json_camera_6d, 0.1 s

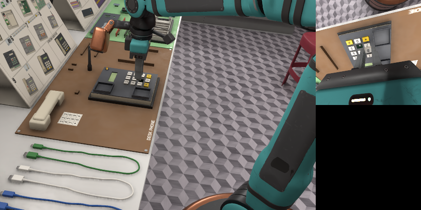R -58 -98 1129, -8 82 56, -10 55 -83, 19. Camera 635, 8 -82 -57
{"arm": {"position": [-0.058, -0.098, 1.129], "rotation": [0.991, 0.128, -0.040, -0.105, 0.552, -0.827], "gripper": 0.019}}

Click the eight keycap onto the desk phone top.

{"arm": {"position": [-0.052, -0.102, 1.161], "rotation": [0.988, 0.143, -0.058, -0.129, 0.556, -0.821], "gripper": 0.000}}
